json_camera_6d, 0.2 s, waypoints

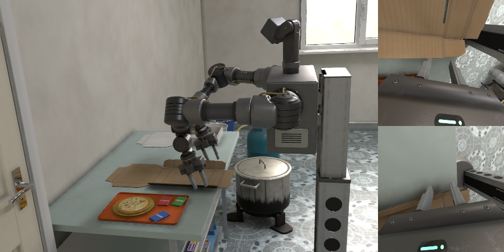R 122 165 2044, 39 90 21, 91 -34 -25, 41. L 50 259 1765, 38 91 18, 87 -28 -39, 42. Base. Camera 804, -7 -95 -29
{"right": {"position": [0.122, 0.165, 2.044], "rotation": [0.153, -0.285, 0.946, 0.909, -0.336, -0.248], "gripper": 0.041}, "left": {"position": [0.050, 0.259, 1.765], "rotation": [0.308, -0.305, 0.901, 0.874, -0.284, -0.395], "gripper": 0.042}, "base": [0.000, 0.000, 0.000]}

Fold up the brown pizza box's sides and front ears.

{"right": {"position": [0.120, 0.187, 2.027], "rotation": [0.193, -0.027, 0.981, 0.963, -0.184, -0.195], "gripper": 0.042}, "left": {"position": [0.063, 0.264, 1.793], "rotation": [0.244, -0.551, 0.798, 0.921, -0.126, -0.368], "gripper": 0.043}, "base": [0.000, 0.000, 0.000]}
